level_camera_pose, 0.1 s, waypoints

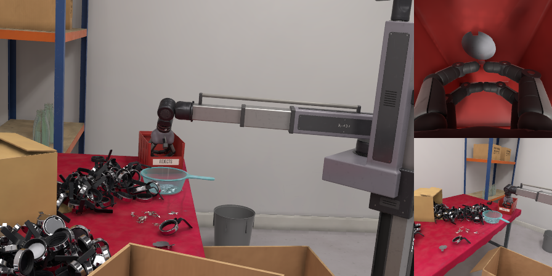R -162 574 2283, -11 90 41, -96 0 -26, 5, tips 18 -12 132, 18 9 130, -18 6 129, -18 -6 129. Camera 606, 1 20 98, 100 -7 0
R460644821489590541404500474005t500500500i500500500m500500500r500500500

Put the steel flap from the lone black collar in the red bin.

R460645821488590542404500473000t500505496i500493496m500496498r500503499
